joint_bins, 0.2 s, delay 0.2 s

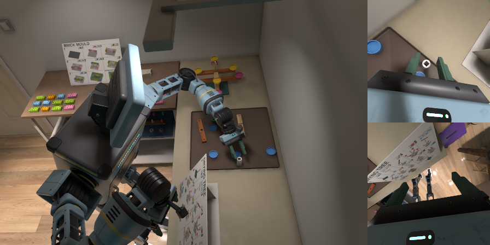R joints 143 42 -87 104 -63 106 -114, 431 -199 403, 0 0 -100, 0 -100 0, 110. L joints 66 70 -56 110 -104 39 -6, 534 308 96, 54 -45 -72, -64 -77 0, 43. Torso joints 429. Base. Camera 727 -471 1274, -35 56 -75, 91 39 -12

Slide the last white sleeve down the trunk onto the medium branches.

128 128 128 128 128 128 128 255 121 123 126 121 124 120 124 99 128 128 128 128
